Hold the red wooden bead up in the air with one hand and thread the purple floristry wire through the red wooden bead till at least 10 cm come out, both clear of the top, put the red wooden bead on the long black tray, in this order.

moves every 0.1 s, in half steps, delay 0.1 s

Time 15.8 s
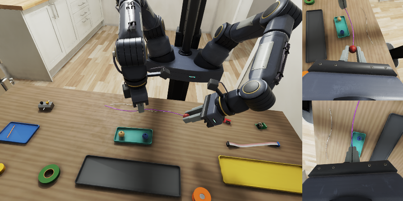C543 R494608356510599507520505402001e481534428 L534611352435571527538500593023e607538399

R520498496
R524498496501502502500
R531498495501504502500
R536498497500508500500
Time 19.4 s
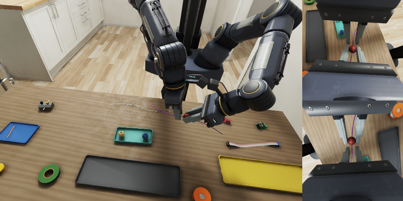C543 R529612353523597492468499405018e492529429 L534612352434571527538500593023e607538399

R489486505500500500540
R477472508500500500540
R462458512500500500534
R445454520 L492500497500496500500
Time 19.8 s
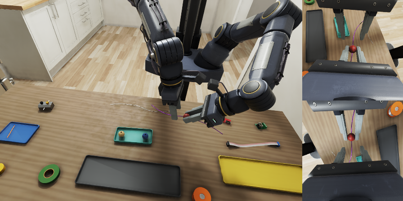C543 R526609354523597492468500405046e491527431 L534612352434571527538500593023e607538399

R429460527 L482502488500492500500
R416466533 L464506472499484503500
R411472537 L446510456500474504500
R409474538500500500500 L435512446500468504500
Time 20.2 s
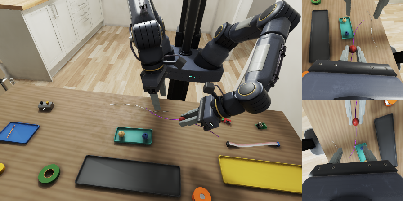C543 R511601359523597492468499405066e483522438 L530612348432570522531500595023e605540398

R409474538 L430512441500464504500
R411474537e473484538 L427512438498462505500
R419476535 L430512439498464505500
R438482527 L431512438500464504500
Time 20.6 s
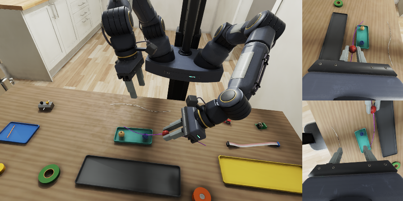C543 R489595368523597491468499405066e475517448 L512616334426568502503501600023e595547395

R456488519 L429512437500462504500
R480492509 L433512442497464503500
R495496504 L438512444497466503500
L449508455498472505500
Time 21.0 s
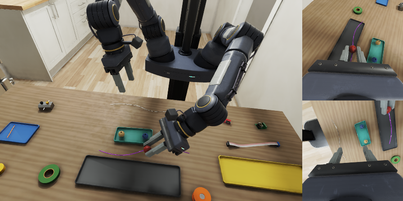C543 R481592371523597492468499405066e472516453 L497619320427566483477500597023e582555395

L466504471499482503500
L485500487499490503500
L497498497
hold
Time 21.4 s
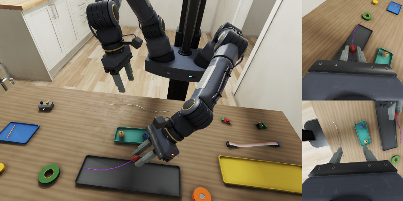C543 R481592371523597492468499405066e472516453 L491620315428564474466500594023e573563395

hold
hold
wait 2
R503498501 L505498502
hold
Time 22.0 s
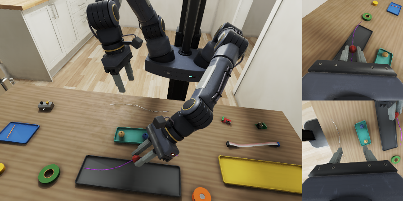C543 R481592371523597492468499405066e472516453 L491620315428564473465500594023e573563395

hold
hold
hold
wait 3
L503504501
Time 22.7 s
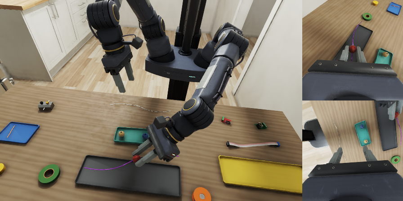C543 R481592371523597492468499405066e472516453 L491620314428564473465500594023e574563395

L501512502
L501526502
L501538502
L503548503
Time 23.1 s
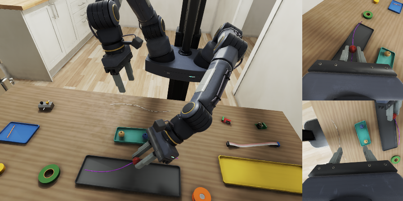C543 R481592371523597492468499405066e472516453 L491625314428564474466500594023e573565395

L503546501
L501542502
L500534504
L502526504
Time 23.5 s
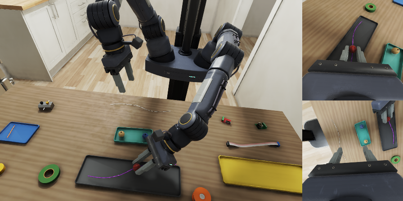C543 R481592371523597492468499405066e472516453 L491635314428564474466500594023e573572394

L503520503
L503510501
L503504501
hold
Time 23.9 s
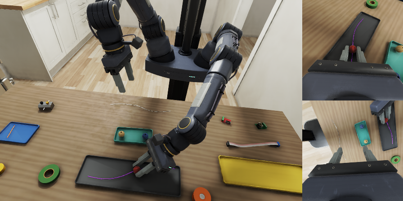C543 R481592371523597492468499405066e472516453 L491639314428564473466500594023e572576394

hold
L502498504
hold
hold
L502498504500500500510
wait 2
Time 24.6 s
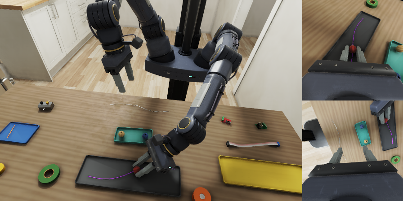C543 R481592371523597492468499405066e472516453 L491639314428564474466500594023e572576394

hold
L503496501
L503488503
L504478505500500500533
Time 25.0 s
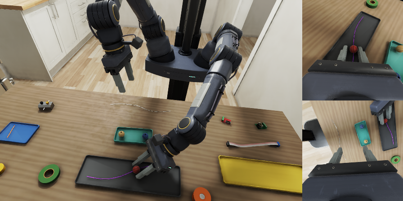C543 R481592371523597492468499405066e472516453 L491639314428564473465500594033e572576394

L506460508
L512444512
L529434520
L547434532
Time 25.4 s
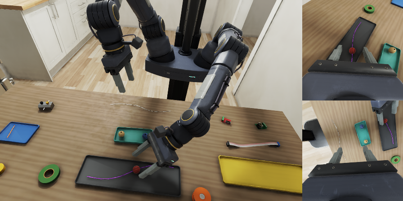C543 R481592371523597492468500405066e472516453 L493629316428564473465500594066e575567394

L561434539
L567432543
L568434545
L562442541
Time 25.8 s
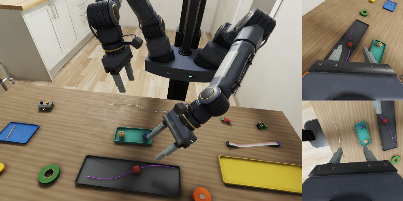C543 R481592371523597492468500405066e472516453 L506615324428564473465500594066e588546397

L546456530
L530470519
L515486509
hold
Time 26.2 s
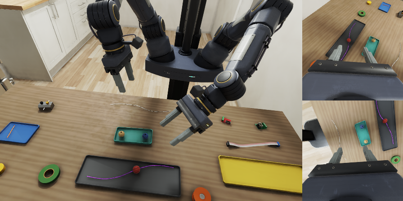C543 R481592371523597492468500405066e472516452 L515606330428564473465500594066e598534402

hold
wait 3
L499498503
hold
hold
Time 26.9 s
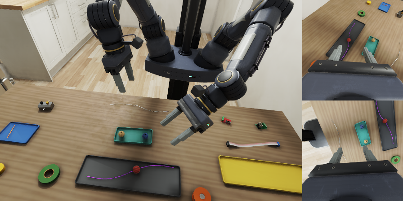C543 R481592371523597492468499405066e472516453 L515606330428564474466500594066e598534403

hold
hold
hold
hold
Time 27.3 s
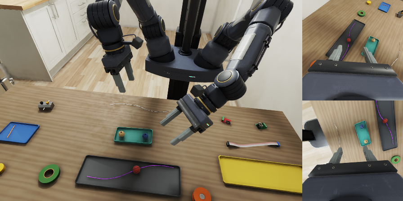C543 R481592371523597492468499405066e472516453 L515606330428564474466500594066e598534403

hold
hold
hold
hold
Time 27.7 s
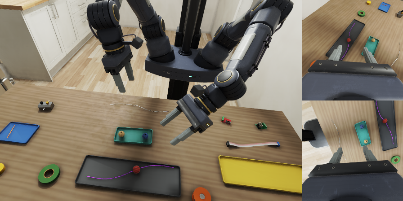C543 R481592371523597492468499405066e472516453 L515606330428564474466500594066e598534403

done
